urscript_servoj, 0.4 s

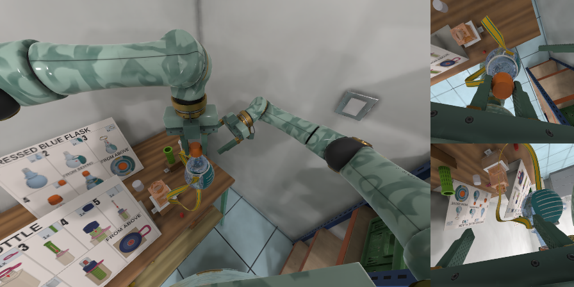R joints 69 27 -67 64 -77 93 67, 507 -51 1088, -29 86 -41, -95 -32 0, 100. L joints 108 15 -91 102 140 -110 -59, 387 12 1178, -1 1 -100, -1 -100 -1, 35. Torso joints 421. Base. Camera 121 -10 1461, 70 -8 -71, -12 -99 0
servoj([1.1973, 0.4792, -1.1739, 1.1188, -1.3408, 1.6145, 1.1730]) # right
rq_move(22) # right
servoj([1.8927, 0.2664, -1.5918, 1.7759, 2.4510, -1.9199, -1.0211]) # left
rq_move(175) # left
set_torso([0.421])
set_base([0.000, 0.000, 0.0000])

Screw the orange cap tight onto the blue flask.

servoj([1.1974, 0.4787, -1.1739, 1.1200, -1.3412, 1.6132, 1.1751]) # right
servoj([1.8932, 0.2684, -1.5913, 1.7778, 2.4515, -1.9199, -1.0210]) # left
rq_move(196) # left
set_base([-0.002, 0.003, 0.0018])
